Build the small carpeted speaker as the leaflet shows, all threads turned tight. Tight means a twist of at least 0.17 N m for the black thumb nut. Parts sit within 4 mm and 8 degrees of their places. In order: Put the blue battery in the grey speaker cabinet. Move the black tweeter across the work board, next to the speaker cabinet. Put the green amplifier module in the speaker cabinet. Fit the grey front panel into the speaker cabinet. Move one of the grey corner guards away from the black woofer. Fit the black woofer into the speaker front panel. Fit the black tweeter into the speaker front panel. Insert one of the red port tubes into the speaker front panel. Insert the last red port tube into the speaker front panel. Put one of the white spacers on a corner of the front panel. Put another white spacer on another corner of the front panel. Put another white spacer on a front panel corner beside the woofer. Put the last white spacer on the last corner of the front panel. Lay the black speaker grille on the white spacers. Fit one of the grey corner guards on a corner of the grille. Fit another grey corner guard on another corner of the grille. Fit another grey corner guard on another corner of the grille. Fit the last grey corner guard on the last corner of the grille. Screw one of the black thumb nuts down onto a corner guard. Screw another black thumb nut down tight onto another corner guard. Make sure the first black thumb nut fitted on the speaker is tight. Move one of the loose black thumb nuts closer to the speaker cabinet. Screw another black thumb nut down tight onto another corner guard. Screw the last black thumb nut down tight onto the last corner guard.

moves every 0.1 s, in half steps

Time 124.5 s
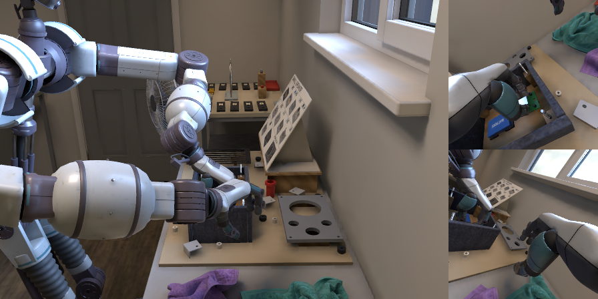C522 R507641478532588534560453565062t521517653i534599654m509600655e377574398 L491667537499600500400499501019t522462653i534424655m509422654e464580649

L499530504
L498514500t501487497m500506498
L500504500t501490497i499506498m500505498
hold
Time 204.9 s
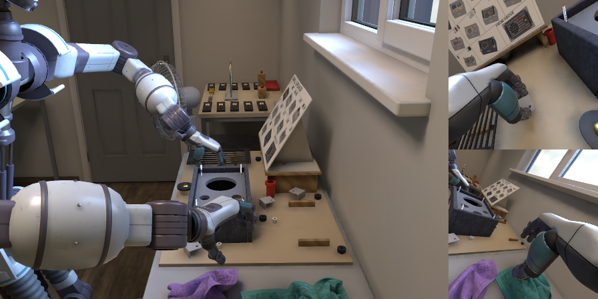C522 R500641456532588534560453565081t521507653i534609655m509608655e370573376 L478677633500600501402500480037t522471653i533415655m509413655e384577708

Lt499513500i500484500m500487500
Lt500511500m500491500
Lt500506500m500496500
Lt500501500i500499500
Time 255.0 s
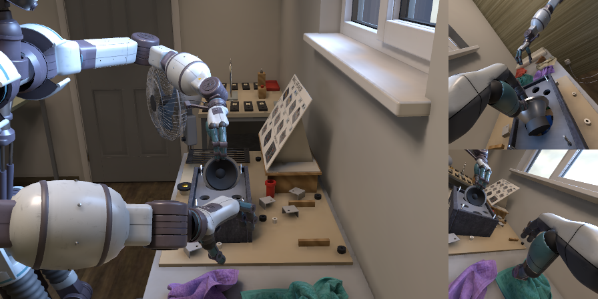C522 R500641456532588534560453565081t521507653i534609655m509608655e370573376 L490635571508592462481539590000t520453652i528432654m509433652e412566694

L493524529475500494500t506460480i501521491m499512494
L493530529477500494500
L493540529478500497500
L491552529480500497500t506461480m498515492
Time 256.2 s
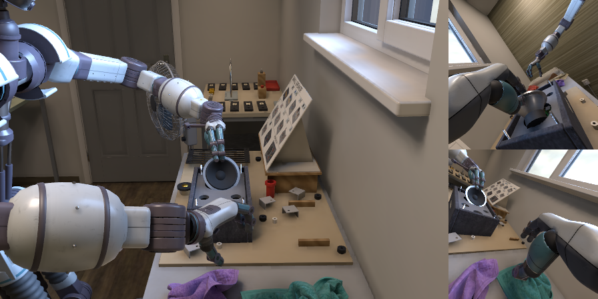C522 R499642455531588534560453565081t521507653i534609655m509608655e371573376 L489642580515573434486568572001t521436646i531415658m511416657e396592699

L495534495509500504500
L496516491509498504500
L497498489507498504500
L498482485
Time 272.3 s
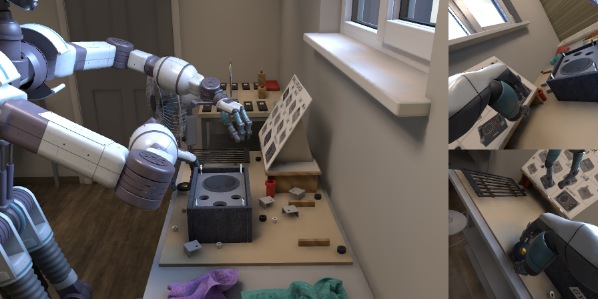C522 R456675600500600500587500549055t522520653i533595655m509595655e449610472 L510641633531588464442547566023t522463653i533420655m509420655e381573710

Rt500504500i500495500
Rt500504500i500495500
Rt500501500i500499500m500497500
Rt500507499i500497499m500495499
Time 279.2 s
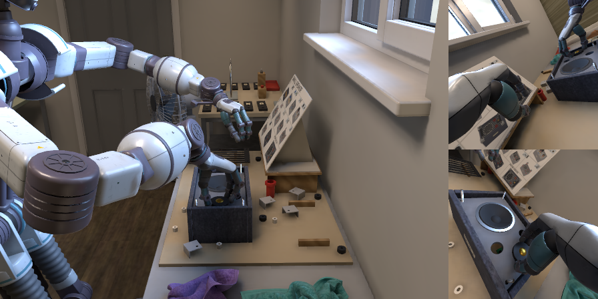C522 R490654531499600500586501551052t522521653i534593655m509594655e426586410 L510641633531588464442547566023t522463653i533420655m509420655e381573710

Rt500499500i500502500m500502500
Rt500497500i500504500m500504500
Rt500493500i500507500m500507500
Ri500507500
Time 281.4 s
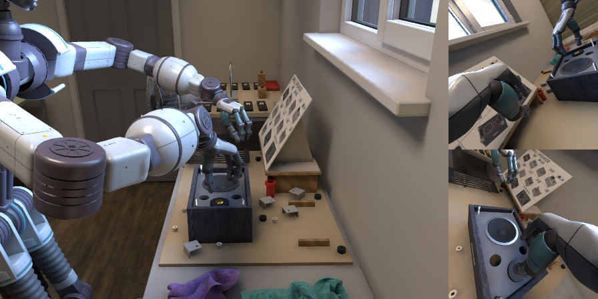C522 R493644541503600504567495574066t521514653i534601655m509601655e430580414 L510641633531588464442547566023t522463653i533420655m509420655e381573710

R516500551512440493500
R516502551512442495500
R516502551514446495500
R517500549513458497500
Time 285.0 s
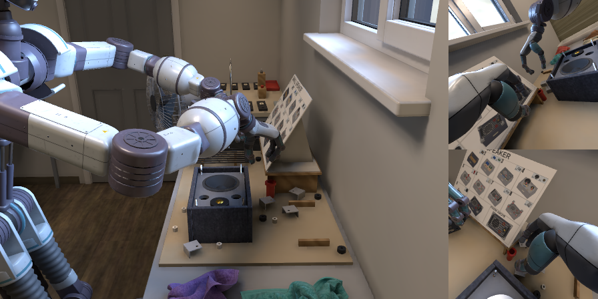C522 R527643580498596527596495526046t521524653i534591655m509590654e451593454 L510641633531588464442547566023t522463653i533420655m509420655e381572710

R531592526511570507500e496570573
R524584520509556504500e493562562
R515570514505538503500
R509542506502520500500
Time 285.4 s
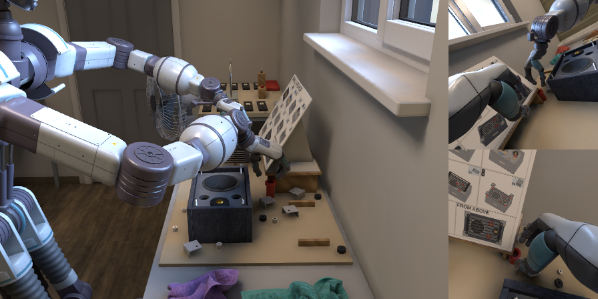C522 R533659585505594533599500486046t521525653i534591655m509591655e450605467 L510641633531588464442547566023t522463653i533420655m509420655e381572710

R501520502502510500500
R500508498500504500500
hold
hold
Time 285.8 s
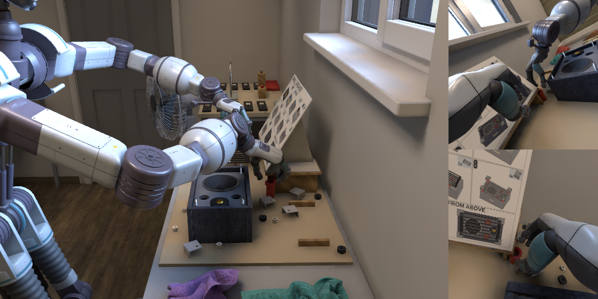C522 R533662585506594534598500482046t521525653i534590655m509591655e449607469 L510641633531588464442547566023t522463653i533420655m509420655e381572710

hold
R500518506
R503536511
R502548515
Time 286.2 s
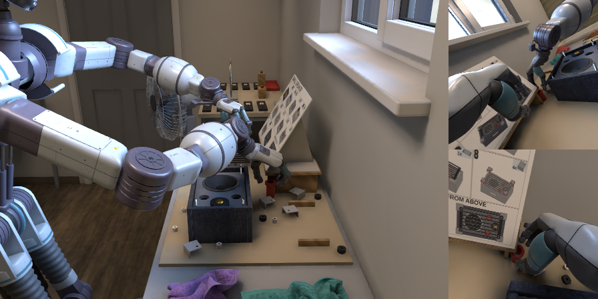C522 R533667587506594533598500482046t521525653i534591655m509591655e449609471 L510641633531588464442547566023t522463653i533420655m509420655e381572710

R502544515e497516520
R502542515500500498500e498514518
R503536513
R500522508
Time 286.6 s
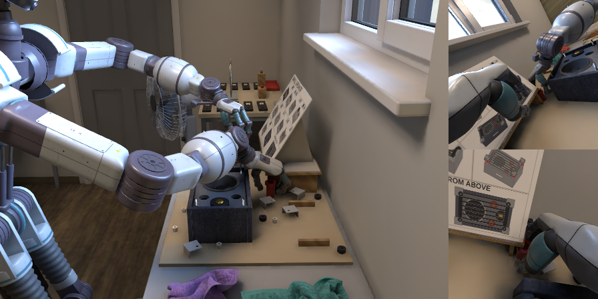C522 R534675590506594533598500482046t521525653i534590655m509591655e448612475 L510641633531588464442547566023t522463653i533420655m509420655e381573710

hold
R500500498
hold
hold
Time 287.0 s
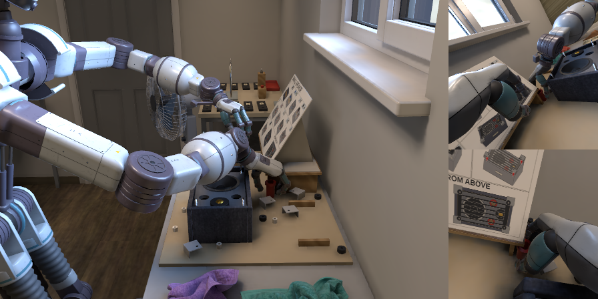C522 R534675590507594534598500482046t521525653i534590655m509591655e448613475 L510641633531588464442547566023t522463653i533420655m509420655e381573710

hold
Rt500504500i500496500m500496500
Rt500505500i500494500m500495500
Rt500505500i500494500m500495500
Rt500504500i500494500m500495500
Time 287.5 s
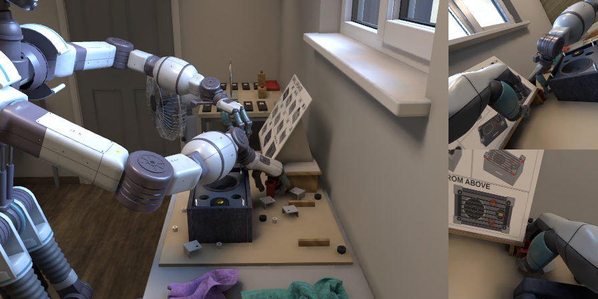C522 R534675590507594534598500482035t521530653i534584655m509586655e448613475 L510641633531588464442547566023t522463653i533420655m509420655e381573710

Rt500504500i500494500m500495500
Rt500504500i500494500m500495500
Rt500505500i500494500m500495500
Rt500505500i500494500m500495500
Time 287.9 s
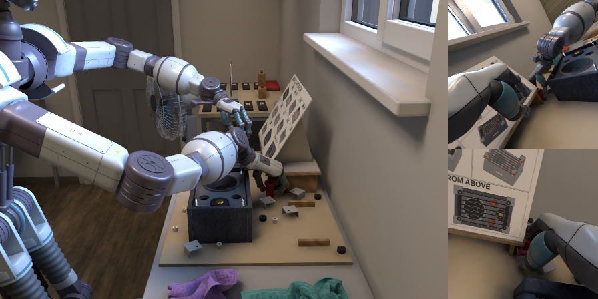C522 R534675590507594534598500482024t522534653i534578655m509580655e448613475 L510641633531588464442547566023t522463653i533420655m509420655e381573710

Rt500501500i500499500m500495500
Rt500501499i500498499m500499499
Rt500506499i499496499m500499499
Rt501510498i499495499m500498499
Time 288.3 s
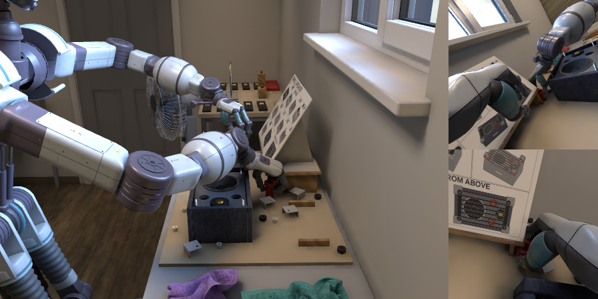C522 R534675590507594534598500482023t521534653i534576655m509578654e448613475 L510641633531588464442547566023t522463653i533420655m509420655e381573710

R500498498t501509498
R509488482m500497499
R517474463
R518458461i499495498
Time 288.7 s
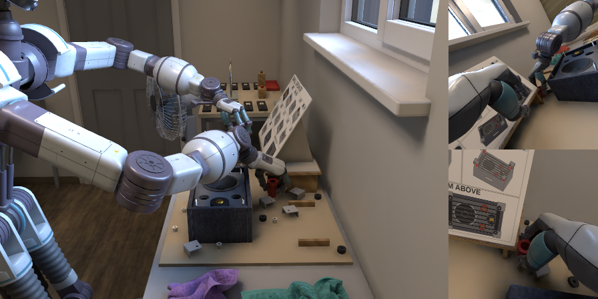C522 R536672585507594533598499482022t521535653i534577655m509578655e448612472 L510641633531588464442547566023t522463653i533420655m509420655e381573710

R512448470e509468471
R510442459m500496498
R507446440t501509498
R506464411i499494499e486478422
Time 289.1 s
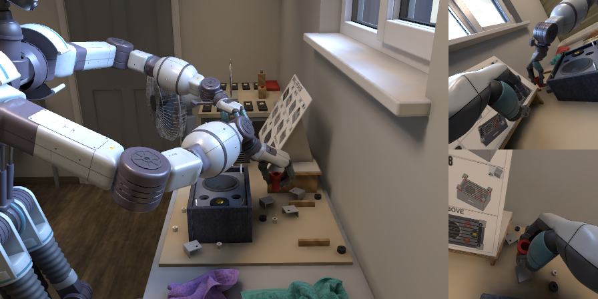C522 R538661575507594533598499482021t521535653i534576655m509578654e448606463 L510641633531588464442547566023t522463653i533420655m509420655e381573710

R507480390e479480410
R508494378t501510498m499496499e470484404
R503506379e465492407
R504514384e462494414
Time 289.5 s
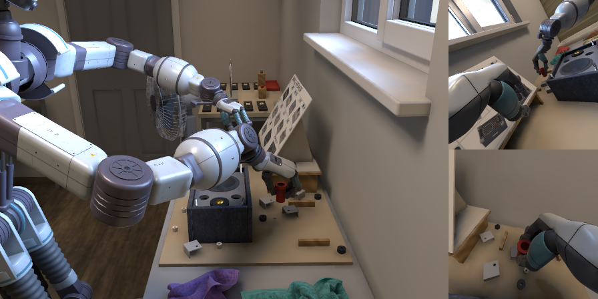C522 R539660549507594534598499482021t521535653i534576655m509578654e443603444 L510641633531588464442547566023t522463653i533420655m509420655e381573710

R505524390500498502500i499494498e461498424
R503540412e466506446
R503556439e475516469
R501558471e484520490
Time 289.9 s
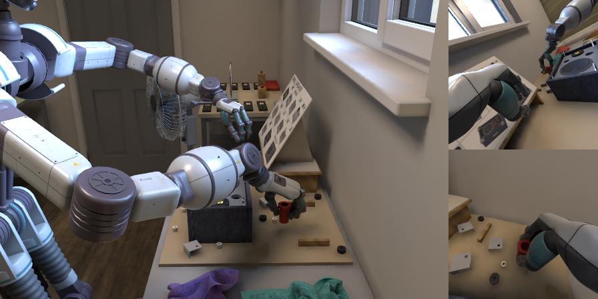C522 R540669533506594533598500482021t521535653i534576655m509578654e436604432 L510641633531588464442547566023t522463653i533420655m509420655e381573710

R500550490
R500530502
R500516500
R500504500
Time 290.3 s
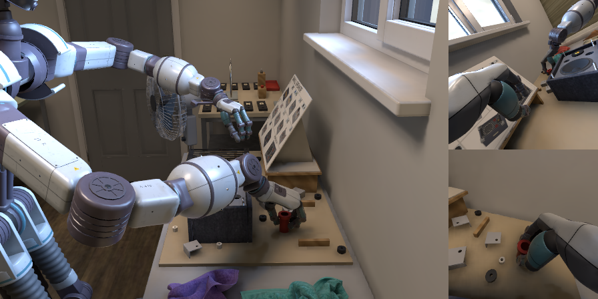C522 R540675532506594533598500482021t521535653i534576655m509578654e434607432 L510641633531588464442547566023t522463653i533420655m509420655e381572710

hold
hold
hold
R500504502
R500506500
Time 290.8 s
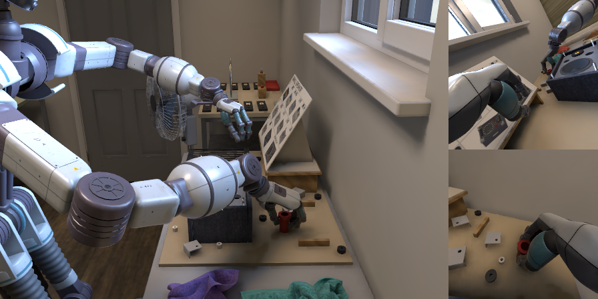C522 R540675532506594533598500482021t521535653i534576655m509578654e434607432 L510641633531588464442547566023t522463653i533420655m509420655e381572710

R500506500
hold
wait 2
Rt501505499i500497499m500498499
Rt499500500i500500501m500500501
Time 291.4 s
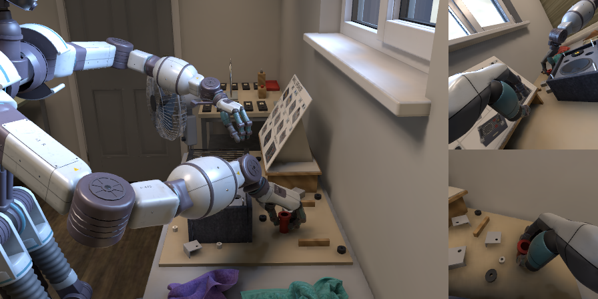C522 R540675532506594533598500482021t521535653i534576655m509578654e434607433 L510641633531588464442547566023t522463653i533420655m509420655e381572710

Rt500499500i500501500m500501500
Rm500501500
Rt500499499i500501499m500501499
Rt500499500i500501500m500502500
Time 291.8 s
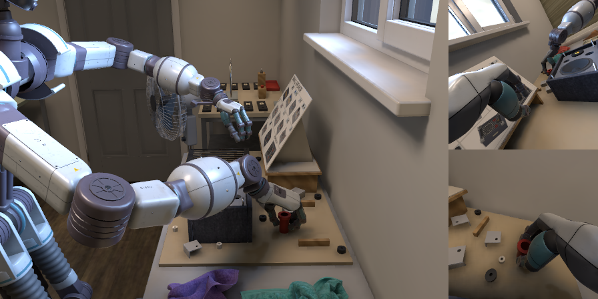C522 R540676532506594533598500482024t521533653i534577655m509579654e434608433 L510641633531588464442547566023t522463653i533420655m509420655e381573710

Rt500495500i500506500m500506500
Rt500492500i499511500m500508500
Rt501490500i500513499m500510500
Ri500510500m500508500
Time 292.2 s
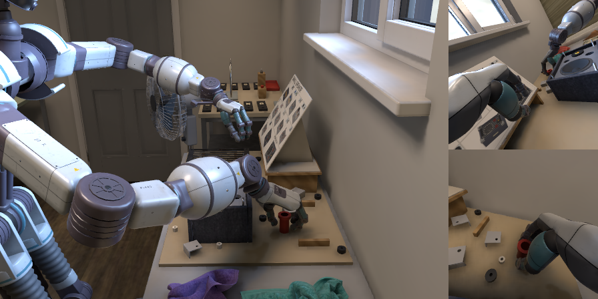C522 R540676532506594533598500482041t521526653i534588655m509587654e434608433 L510641633531588464442547566023t522463653i533420655m509420655e381572710

Rt501497500i500505500
hold
Rm500501500
hold
R499490496
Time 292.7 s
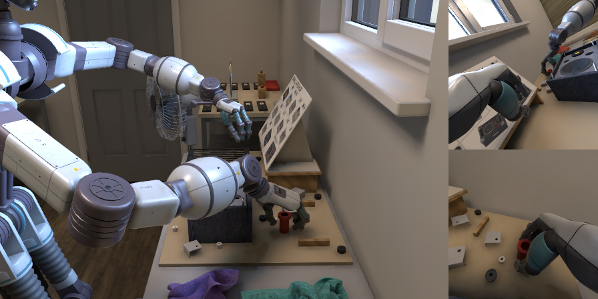C522 R540676532506594533598500482049t522523653i534593655m509592654e434608433 L510641633531588464442547566023t522463653i533420655m509420655e381572710

R499474489
R498458485
R496452483e499472477
R497460487
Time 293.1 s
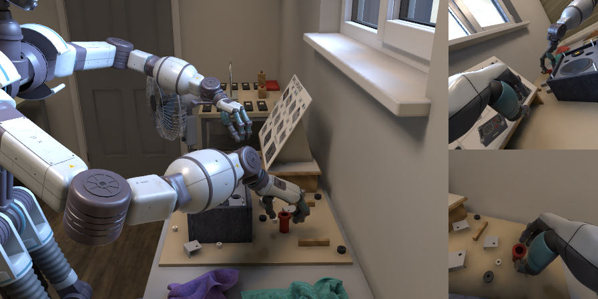C522 R539667529506594533598500482049t522523653i534593655m509593654e434604429 L510641633531588464442547566023t522463653i533420655m509420655e381573710

R500478492
R500492498
hold
hold
hold
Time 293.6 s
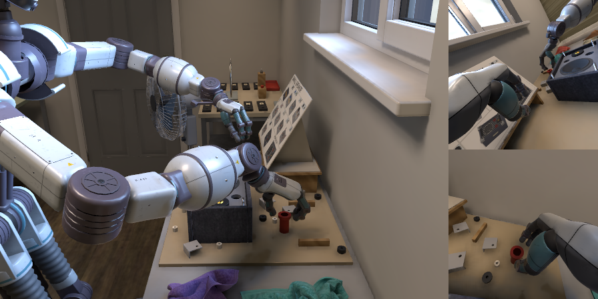C522 R539665529506594533598500482049t522523653i534593655m509593654e434602428 L510641633531588464442547566023t522463653i533420655m509420655e381573710

R500490506492488500500t500499500i500502500m500502500
R501480511484476500500t500497500i500503500m500504500
R504470516476464498500i500503500m500503500
R502474515471458499500
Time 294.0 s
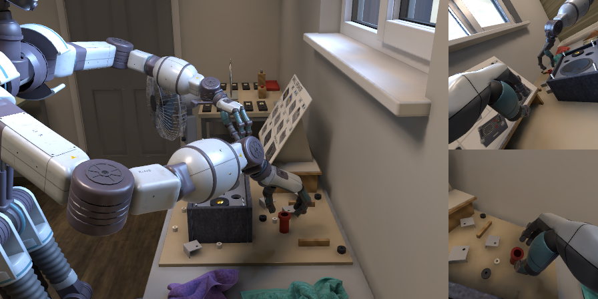C522 R539662530502597524600498498054t522521653i534595655m509596654e437597429 L510641633531588464442547566023t522463653i533420655m509420655e381572710

R502472515469456499500e529448517
R501474515472458497500e526450519
R501476513478468499500
R502482509485478501500
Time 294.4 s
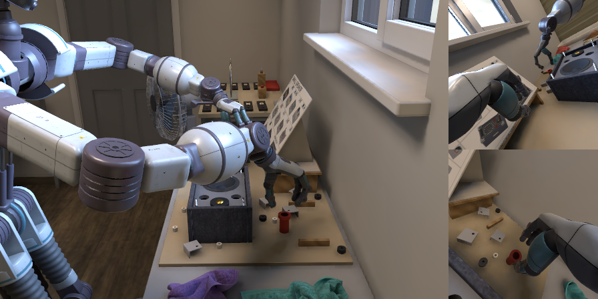C522 R540656532500600504596499527055t522520653i534596655m509596654e442588433 L510641633531588464442547566023t522463653i533420655m509420655e381572710

R500488506492488500500
R501494504496494499500
R500498502
hold
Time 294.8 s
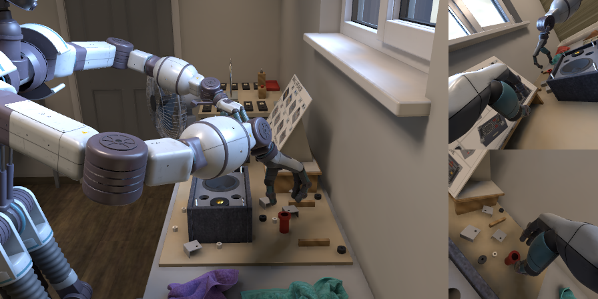C522 R540655533500600500594500533055t522520653i534596655m509596654e443586434 L510641633531588464442547566023t522463653i533420655m509420655e381572710

hold
hold
R498520500
R498540501
R498552501
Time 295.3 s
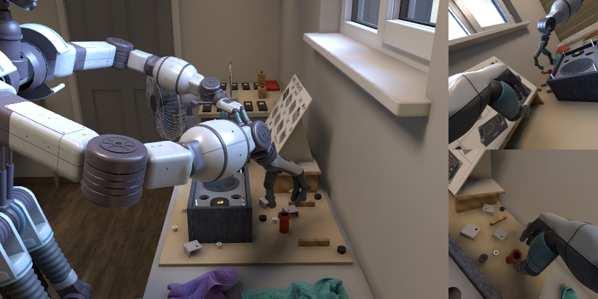C522 R539659533500600500594500533055t522520653i534596655m509596654e443588435 L510641633531588464442547566023t522463653i533420655m509420655e381572710

R500546500e499518506
R500542498
R500534500
R498520500
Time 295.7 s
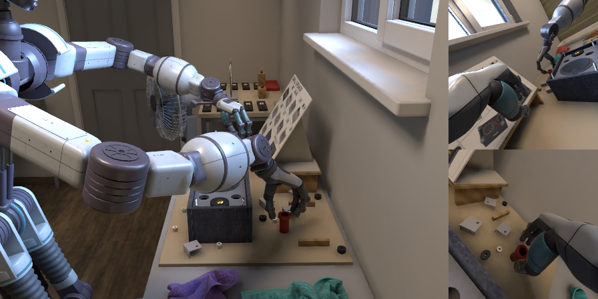C522 R539668533500600500594500533055t522520653i534596655m509596654e443592436 L510641633531588464442547566023t522463653i533420655m509420655e381572710

hold
hold
R500500500
Rt500503500i500498500m500498500
Rt500506500i500495500m500495500
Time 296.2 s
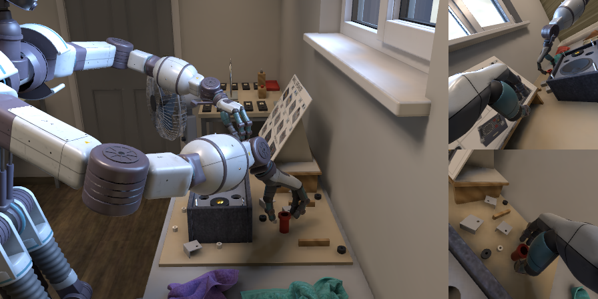C522 R539669533500600500594500533053t522521653i534595655m509595654e442593436 L510641633531588464442547566023t522463653i533420655m509420655e381572710

Ri500495500
Rt500504500i500494500m500495500
Rt500503500i500494500m500495500
Rt500503500i500494500m500495500
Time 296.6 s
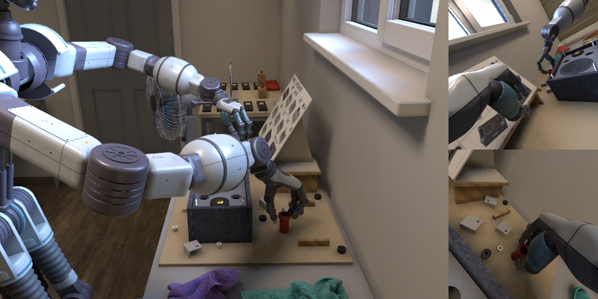C522 R539669533500600500594500533041t522527653i534587655m509588654e442593436 L510641633531588464442547566023t522463653i533420655m509420655e381572710

Rt500503500i500494500m500495500
Rt500504500i500494500m500495500
Ri500494500m500495500
Rt500504500i500494500m500495500
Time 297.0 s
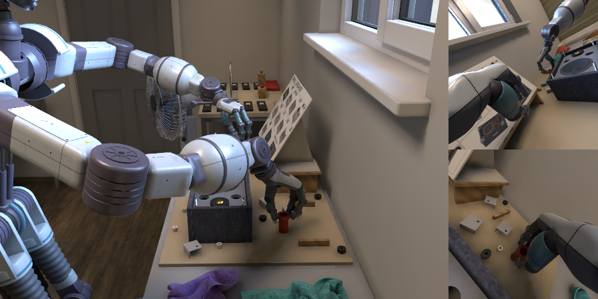C522 R539669533500600500594500533032t522529653i534581655m509583655e442593436 L510641633531588464442547566023t522463653i533420655m509420655e381572710

Rt500504499i500497499m500498499
Rt501516496i499493497m500494497
Rt502527492i498489496m500489495
R500494500t502530491i498486496m499487495
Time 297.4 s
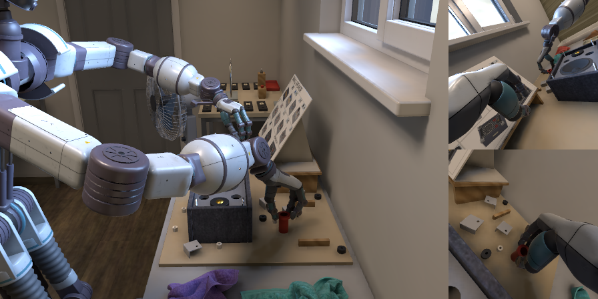C522 R539669533500600500594500533028t522532653i534579654m509582654e442593436 L510641633531588464442547566023t522463653i533420655m509420655e381572710

R500468500500498500500i498485496m499486495
R498436501500496500500
R489406501500488500500e501448478
R474394504500480502500t503529491e499438469
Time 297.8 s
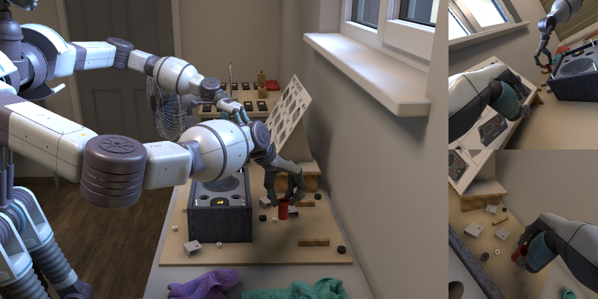C522 R538654533501600500592499539028t522532653i534578655m508582654e443587433 L510641633531588464442547566023t522463653i533420655m509420655e381572710

R451394508500472502500e489442460
R427406511500466502500e481454454
R408420514502460500500e475462452
R395438515501458502500e472470454
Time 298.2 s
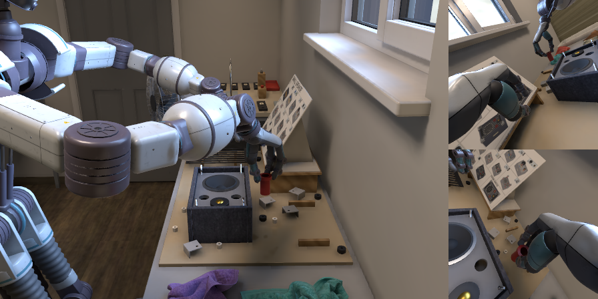C522 R521635536501600500579499561028t522532653i534578655m508582654e439576424 L510641633531588464442547566023t522463653i533420655m509420655e381572710

R387458517501458502500e471480458
R382472520500458502500e473486460
R377490521499460504500e474496465
R378504519501462504500e477504469
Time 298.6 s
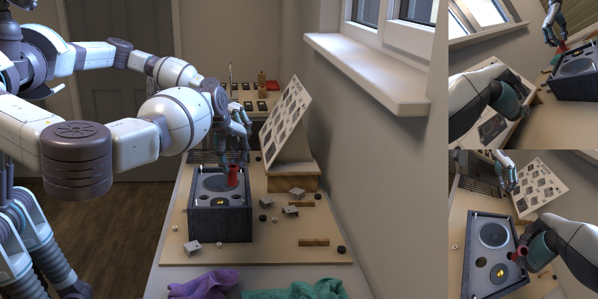C522 R497630540501600500559499581028t522532653i534578655m508582654e433573416 L510641633531588464442547566023t522463653i533420655m509420655e381573710

R387520517501466502500e477510476
R397538516501472504500e482520483
R431544512501482504500e488522491
R463548507501490502500
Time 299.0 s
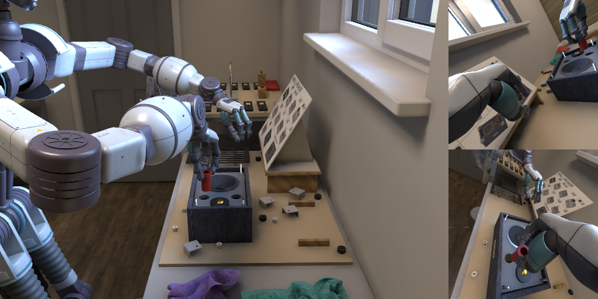C522 R479637542501600500544499590028t522532653i534578655m508582654e429576412 L509641633531588464442547566023t522463653i533420655m509420655e381573710

R487536503500496502500
R496516501500498502500
hold
hold
